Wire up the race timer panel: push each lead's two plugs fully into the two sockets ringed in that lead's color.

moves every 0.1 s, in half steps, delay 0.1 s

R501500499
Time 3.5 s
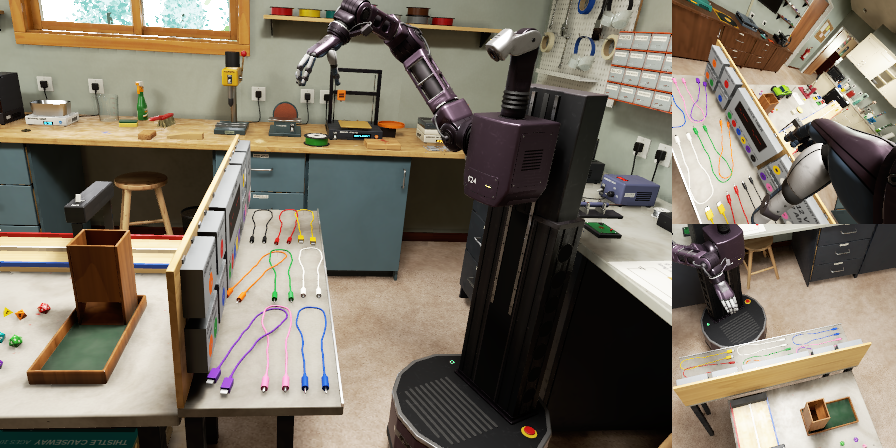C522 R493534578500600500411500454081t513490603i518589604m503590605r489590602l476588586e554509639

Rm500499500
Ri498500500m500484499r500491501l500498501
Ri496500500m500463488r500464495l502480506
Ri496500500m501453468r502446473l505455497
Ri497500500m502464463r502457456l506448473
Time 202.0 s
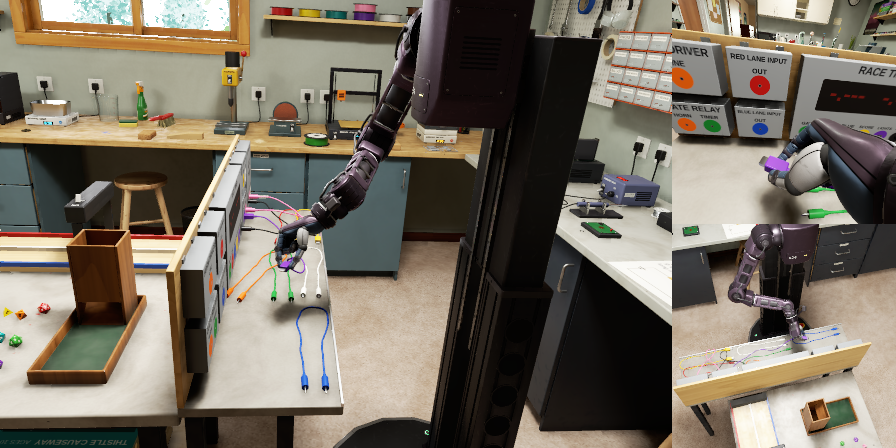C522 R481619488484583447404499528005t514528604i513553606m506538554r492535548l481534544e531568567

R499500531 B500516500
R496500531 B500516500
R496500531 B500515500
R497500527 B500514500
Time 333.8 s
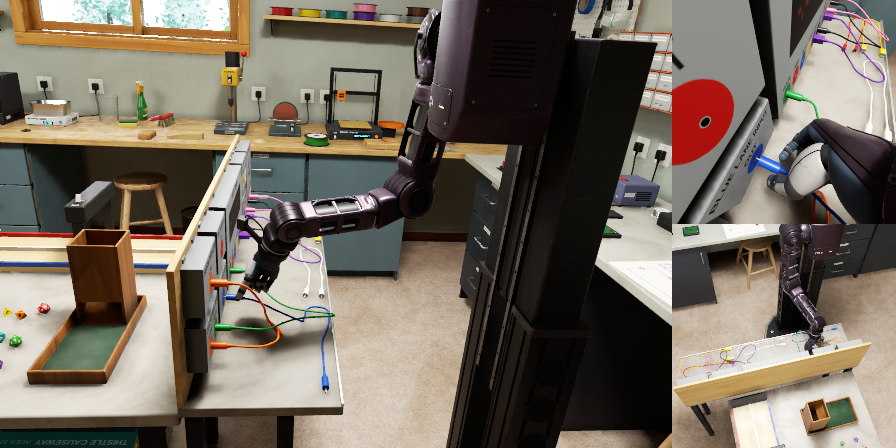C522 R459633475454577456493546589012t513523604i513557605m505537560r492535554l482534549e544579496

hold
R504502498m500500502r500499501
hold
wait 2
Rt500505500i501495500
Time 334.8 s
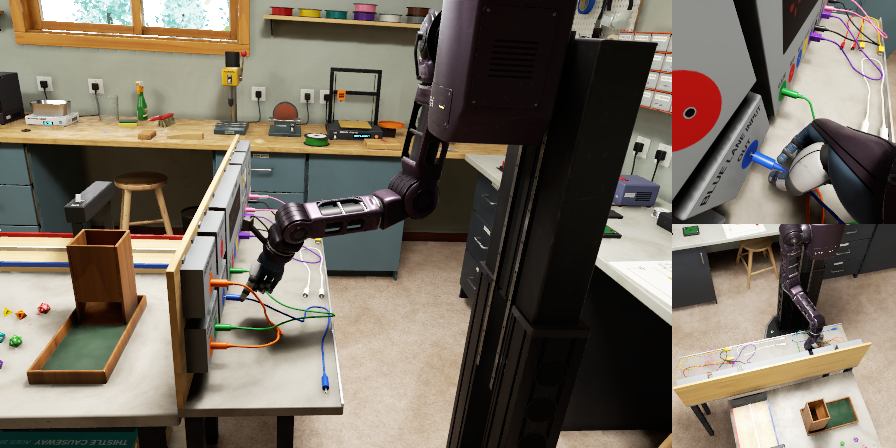C522 R461633475453577456493546588004t513528604i513551606m505537562r492533556l482533550e546579496

Rt500504500i501494500
Rt500504500i501494500
Rt499505500i500499500
Rt500505498i501493497m500500499r500500499
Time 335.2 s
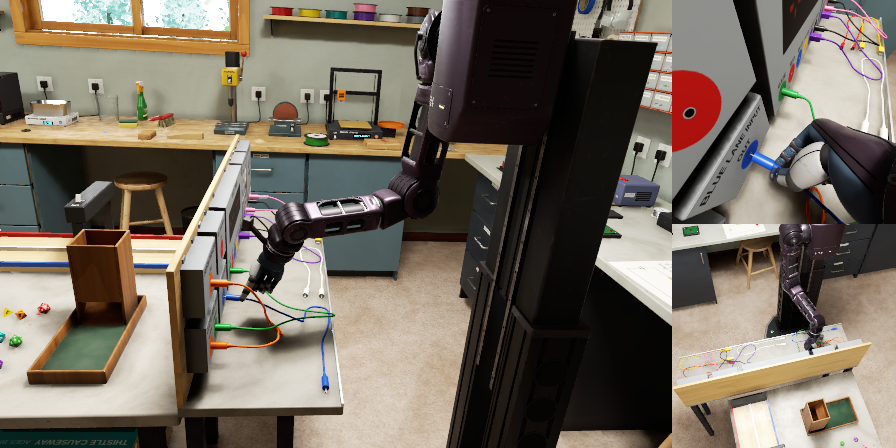C522 R461633475453577456493546588000t513530605i514547606m505537563r492533556l482533550e546579496

Rt501510496i502488495m500500497r500500498l500500498
R499500499t502519493i504480492r500500497
R497498497m500500497l501500498
R491496498i503483493m500500497r500500498l501501498
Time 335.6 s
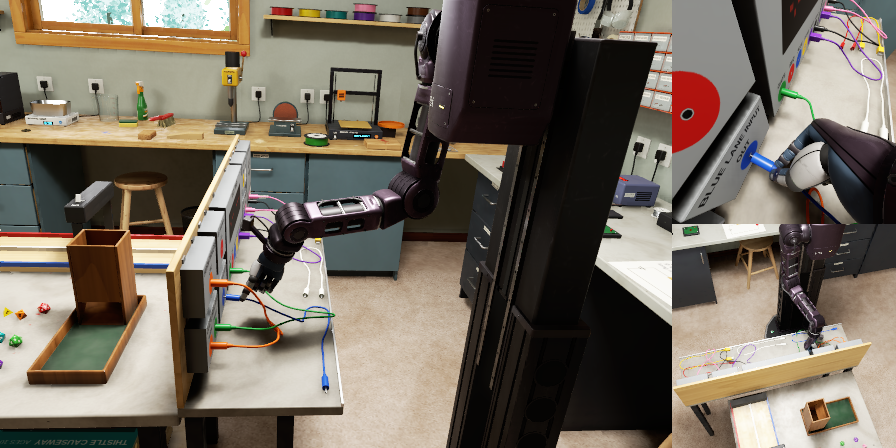C522 R461633475453577456493546588000t513530605i514543606m505537560r492533553l482533548e546579496

R486496495r500500498
R480496493501500501500m500500497r500500498l500500498
R475498492e476496500
R471498490m500500498r500500498l500500498
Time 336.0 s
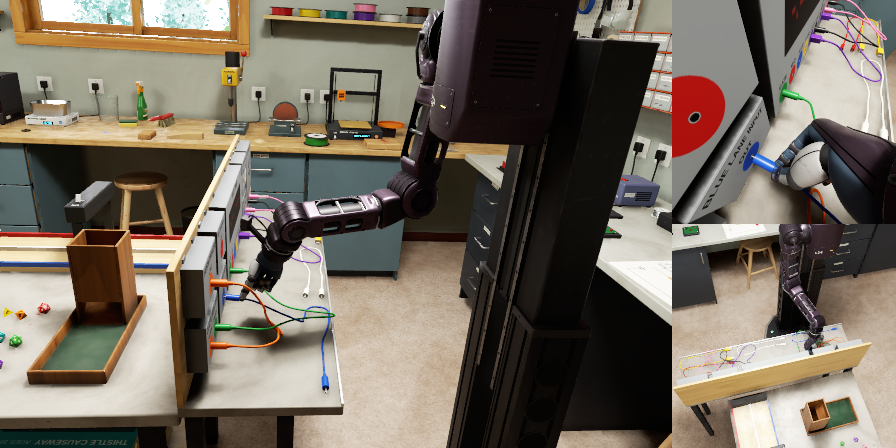C522 R460632475454577457493546589000t511531605i514544606m505537556r492533551l482534546e545579496

R467496489m500500498r500500498
R467496489
Rm500501498r500501498l500501499
Rt504512496i503487495
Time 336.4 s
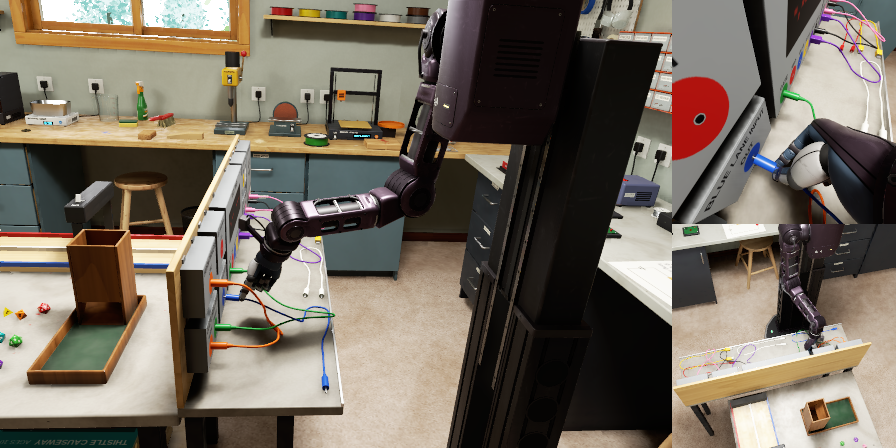C522 R460632475454578457494545589000t510532605i514545606m505537554r492533549l482534544e543578496

Rt504510497i502489496m500500501r499502500
R477498490l500499501
R484498494
R488500495m500500502r500500502l500499502
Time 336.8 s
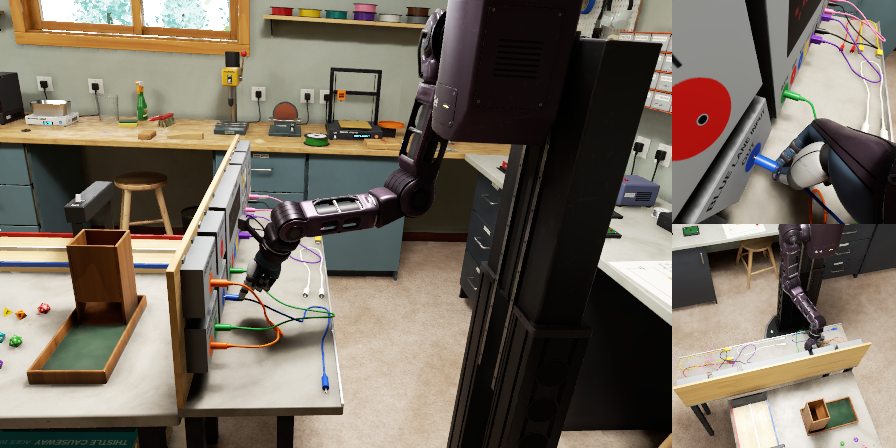C522 R460632475454578457494545589000t510533605i513547606m505537555r491535549l482534544e543578496

R490500496
hold
hold
hold
R486496495500498497500
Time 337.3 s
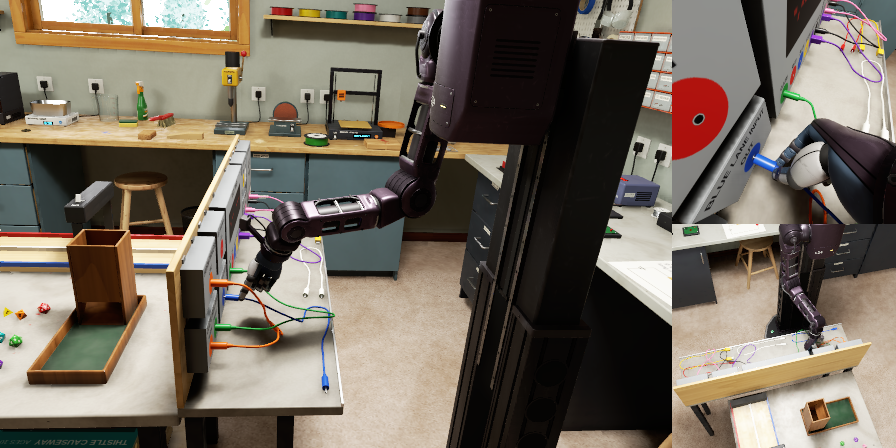C522 R460632475454577457493546589000t510532605i513546606m505537556r491535550l482534546e544579496

R480494496500496494500
R474494493
R470496492500498500500
R474498490
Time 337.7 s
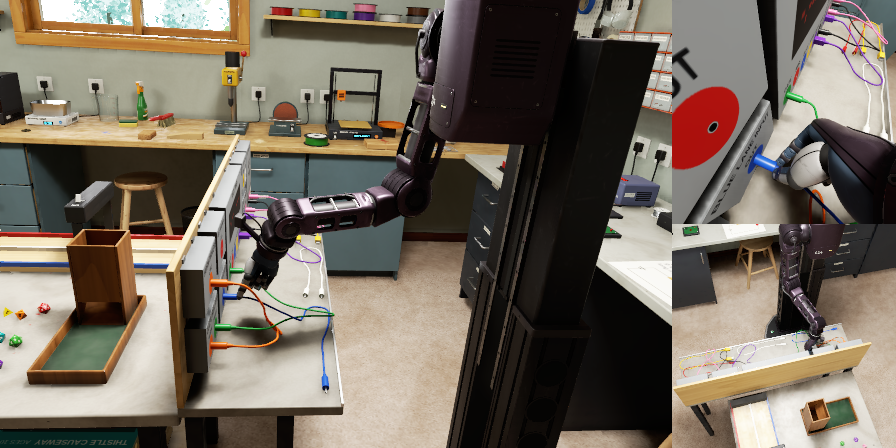C522 R459631475457579456493546589000t510532605i513547606m505537556r491535551l482534546e542578496

R470496489
hold
hold
hold
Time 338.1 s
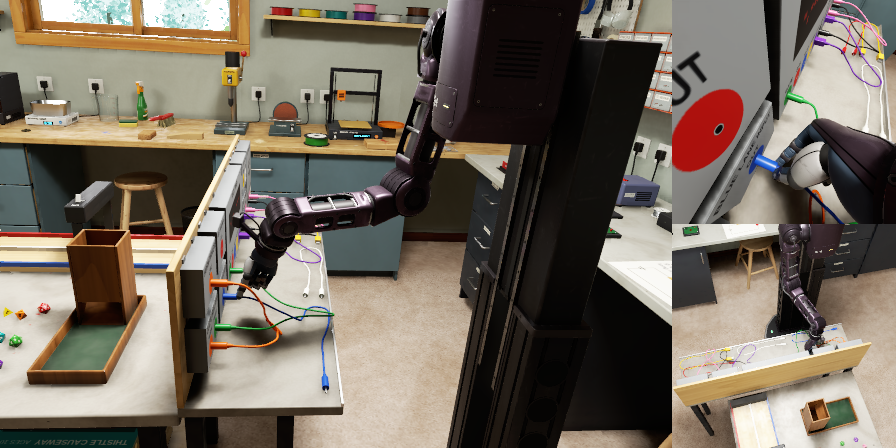C522 R458631475458580456494545589000t510533605i513548607m505537556r491535551l482534546e540578496

hold
R481500491
R488500495
R493500496
R496500499
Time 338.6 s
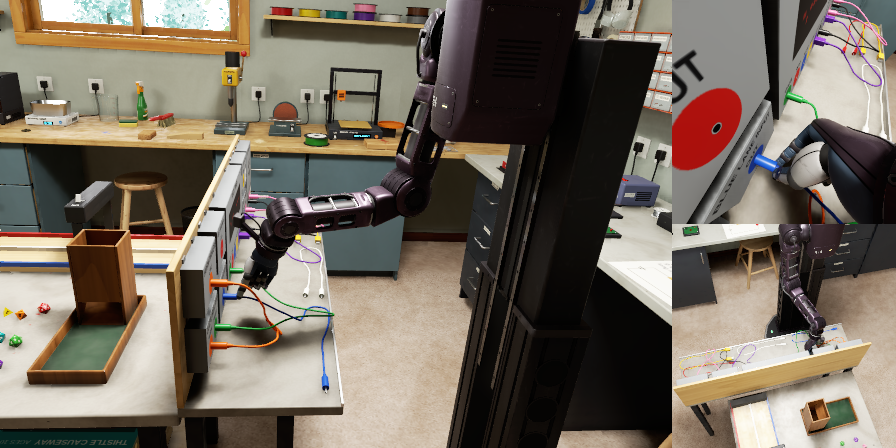C522 R459631475457579456494546589000t510533605i513547606m505537556r491535551l482534546e541578496

hold
R494500498
R493500496500500500500
hold
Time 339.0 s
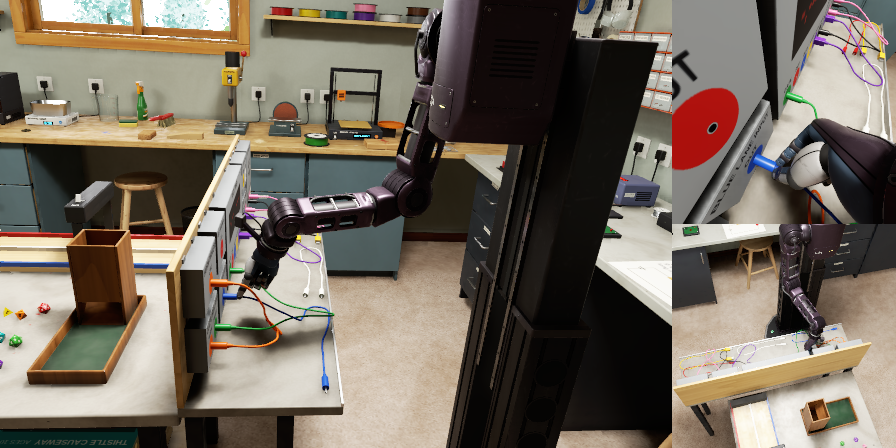C522 R459631476457579456493546589000t511532605i513546606m505537556r491535551l482534546e542579496

hold
R497500497i502488496m500500501
R501498499t502505498i501493498m500500502r500500501l501500501
R501496501t502497499i500502499m500499504r500500502l501499503
R504490504t501492500i499508499m500500505l500499503
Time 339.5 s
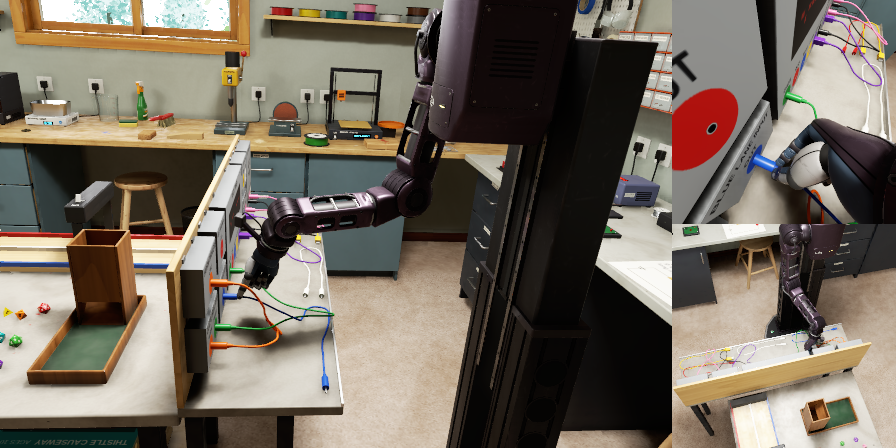C522 R459631476457579456493546589000t511532605i513546606m505537557r491535551l482534546e543579496

R513474509500496503500t501491500i499510499m500500504r500500502l500499503
R525462514502490504500r500500502
R539460510503480508500i499504500e547504544
R554464500503470511500t500499500i500501500e558502555
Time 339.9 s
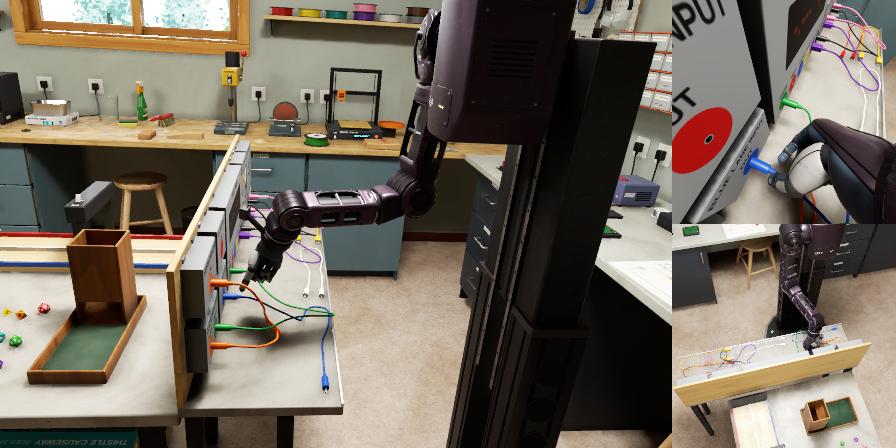C522 R461627477457578455490545589009t512524604i513555605m505537562r491535553l482532549e546579499

R560472489504464514500r500499501
R560478484506462514500
R557486478509462514500
R558490474512462513500
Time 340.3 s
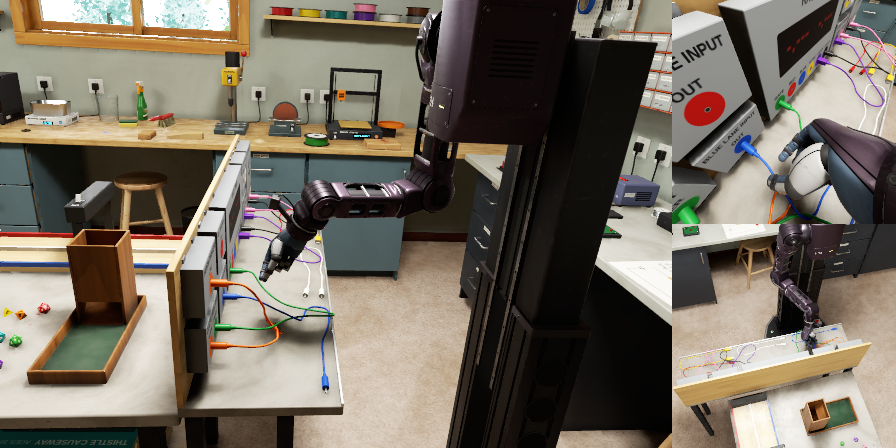C522 R472621476462577448467541585011t512523604i513556605m505537562r492534555l482532550e558579509

R556496470513462512500
R555498468512462511500
R553500467513464509500e527488532
R555500466515464510500e523488531
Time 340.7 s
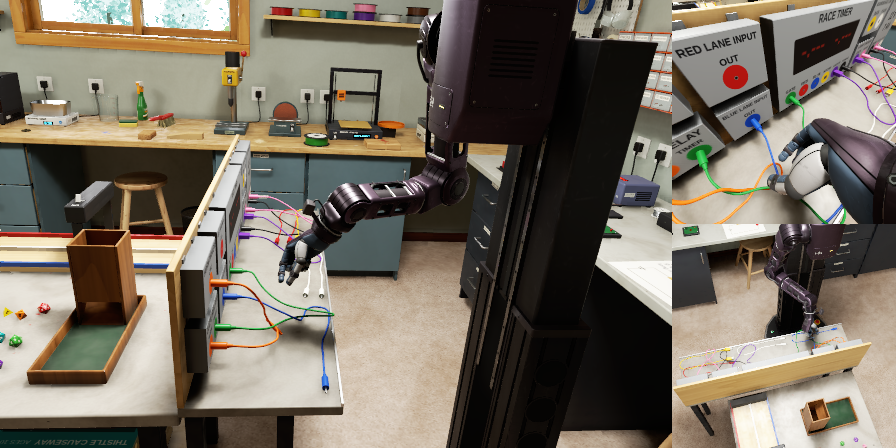C522 R484619471469578446442530576011t512523604i513556605m505537562r492534555l482532550e567577516

R553502464515464510500
R549504463512462511500
R543510461511462512500
R534518458509462514500
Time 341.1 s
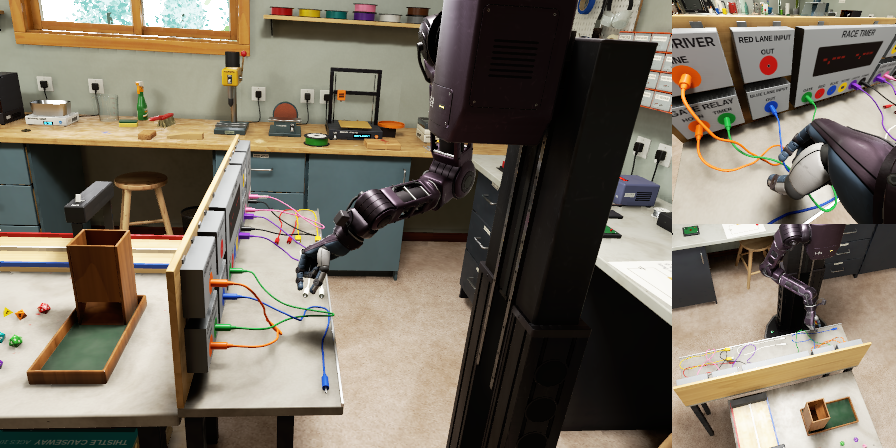C522 R495620464477582447423518561011t512523604i513556605m505537562r492534555l482532550e571575521

R524526455508462512500
R517532451505462512500
R513536450505462512500
R513538450505462512500
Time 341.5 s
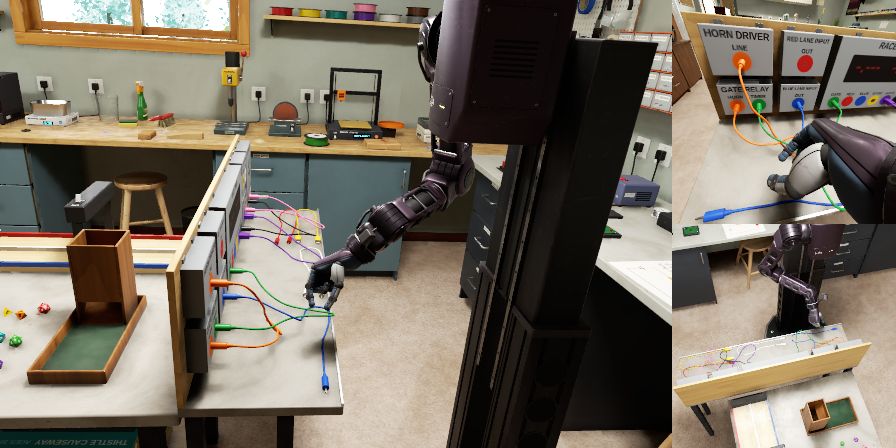C522 R501624456483583446408507539011t512523604i513556605m505537562r492534555l482532550e571574522

R512540447505462515500e470508492
R512546447504464514500
R510552450503468511500
R507552456503472508500
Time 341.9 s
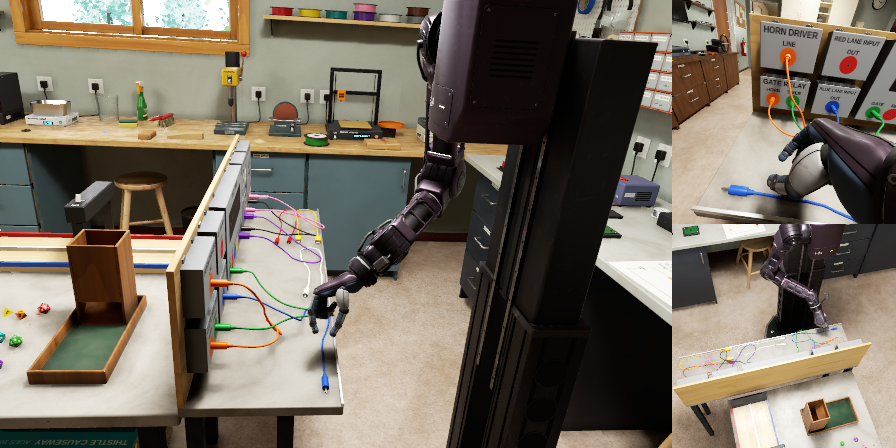C522 R504633445489583446401496514011t512523604i513556605m505537562r492534555l482532550e566576520

R505544464503480505500
R501530477503488503500
R502516489501494501500
hold
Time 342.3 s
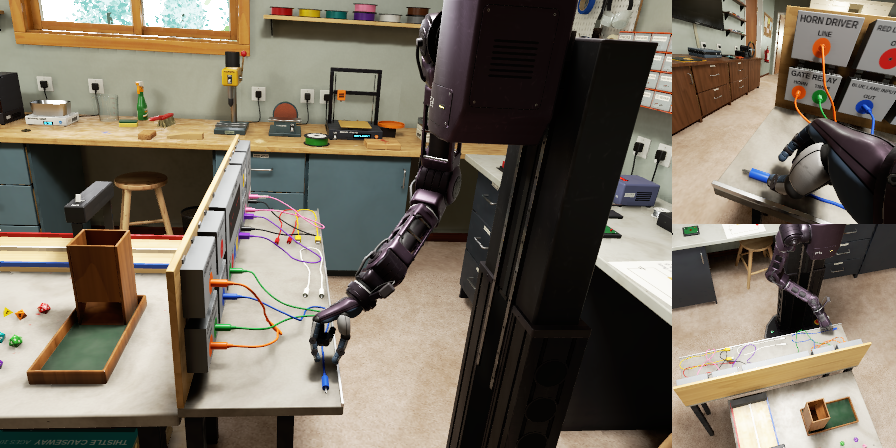C522 R505641438493584446400492500011t512523604i513556605m505537562r492534555l482532550e563578514

R500502497
hold
hold
hold
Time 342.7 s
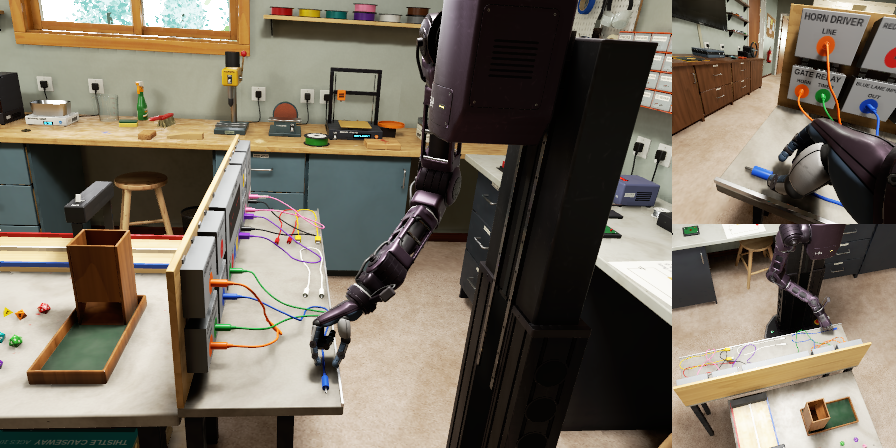C522 R505642438494584446400492498011t512523604i513556605m505537562r492534555l482532550e562578513

hold
R498508490501500501500
R499516480
R499524477
R499528480
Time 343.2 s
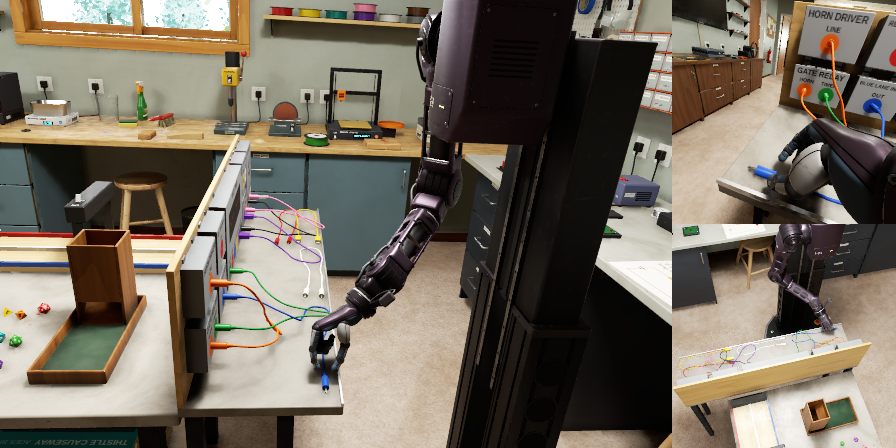C522 R505644436493584447400491498011t512523604i513556605m505537562r492534555l482532550e563578511

R499528489
R499524492
R501514496
hold
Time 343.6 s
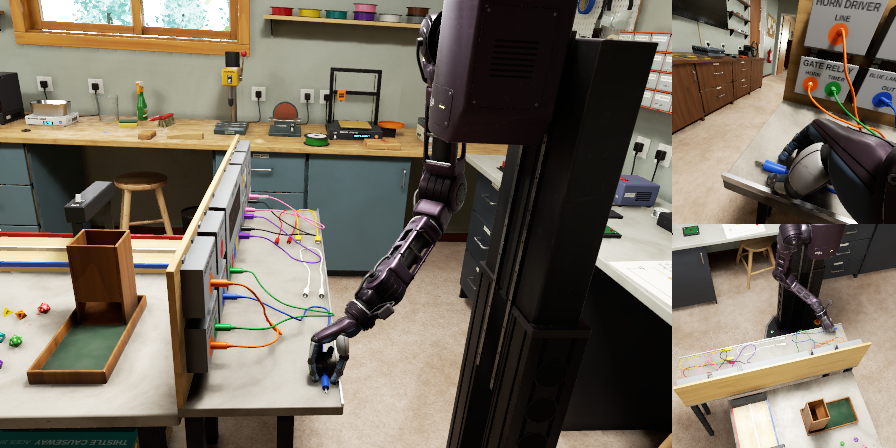C522 R505649433493584446400491498009t514524604i513556605m505537562r492534555l482532550e563579504

R499508499503502500500
Rt497497501
Rt496497501
Rt494496501
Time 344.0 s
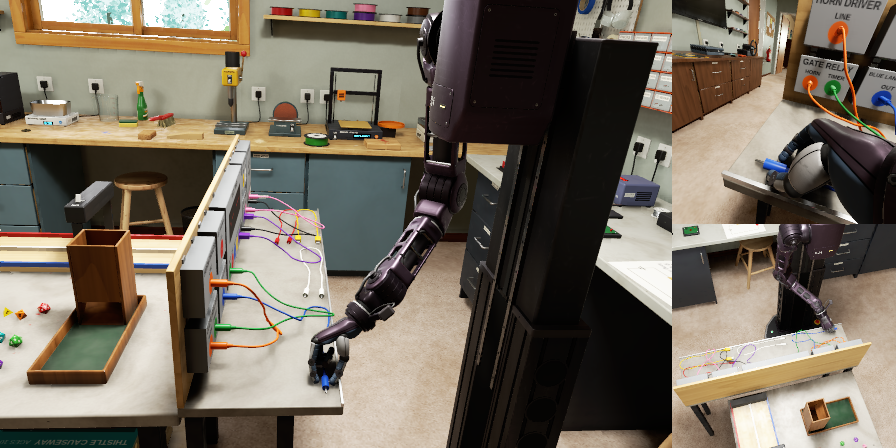C522 R505649434493585447400491499008t516526604i513556605m505537562r492534555l482532550e563579504

R499508499t496501501i500496500
R499512499t496502500
R499514499i500496500
R497514497t496502500i501495500
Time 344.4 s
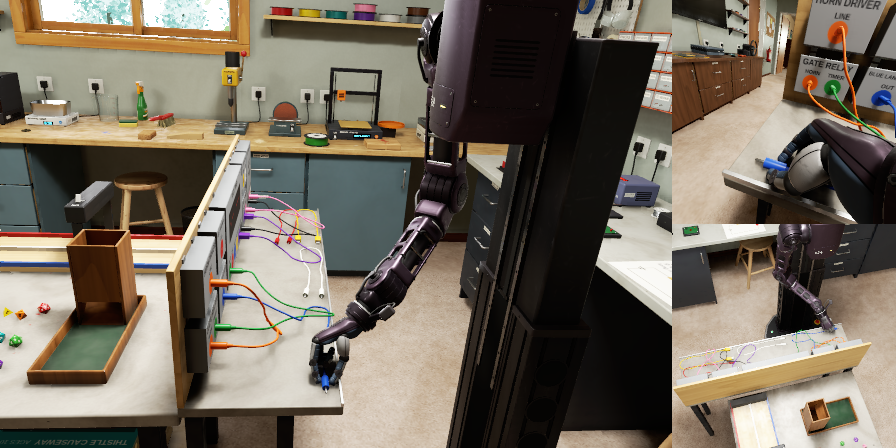C522 R505649434493584447400491499005t517528604i513553605m505537562r492534555l482532550e563579504

Re494500495
Rt496500501i501495500
R499508499501502499500t496502499i500495498
R497498500503506497500t496507497i501490496m500500497r500500498l500501498
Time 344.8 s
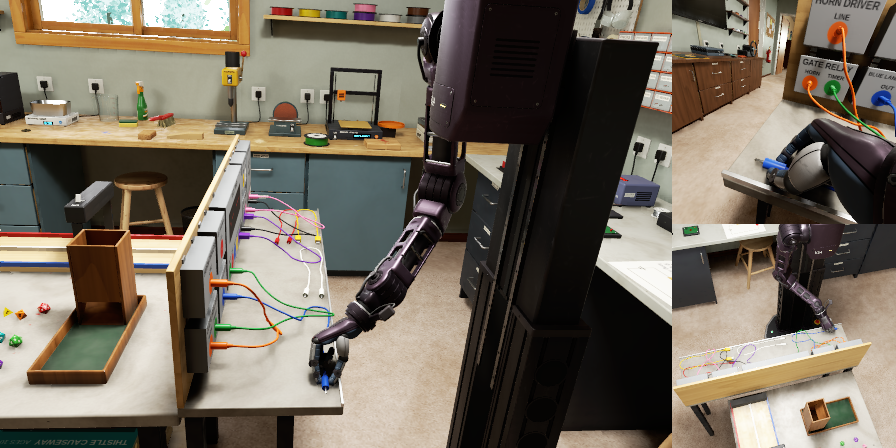C522 R505649434493584447400491499003t517528604i514550606m505537562r492534555l482532550e563579504

R496484504502512494500t497512496i502485494l501500498
R495464509499518492500t498513496i502487495r500500498l501500498
R497448513498524490500t500509497i501492497m500500497r500500498l501501498
R497440519498530487500t500505499i500496499r500500498l501500498
